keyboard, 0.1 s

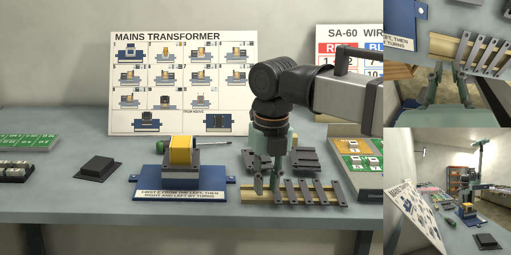R 144 458 721, 0 100 0, 98 0 20, 22. Base. Camera 505, -1 41 91, 100 2 0

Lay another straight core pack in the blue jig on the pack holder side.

> d4 f1 s3 e3
